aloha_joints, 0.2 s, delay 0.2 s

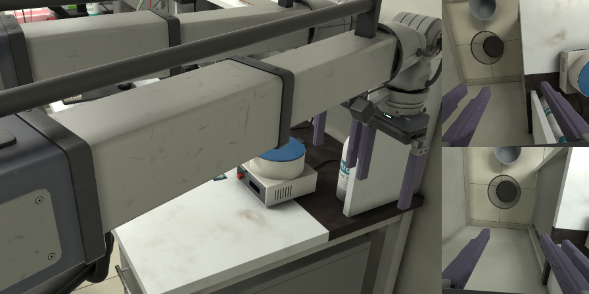R joints -16 182 182 0 -90 16, 785 42 980, 0 0 -100, 0 100 0, 80. L joints 0 157 186 0 -90 0, 793 170 980, 0 0 -100, 0 100 0, 80. Torso joints 729. Camera 266 -391 1397, 41 77 -49, 89 -46 1
[0.000, 0.157, 0.186, 0.000, -1.571, 0.000, 1.00, -0.280, 0.182, 0.182, 0.000, -1.570, 0.281, 1.00, 0.729]

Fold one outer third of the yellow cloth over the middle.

[0.030, 0.151, 0.180, 0.000, -1.572, 0.066, 0.50, -0.280, 0.182, 0.182, 0.000, -1.570, 0.281, 1.00, 0.729]
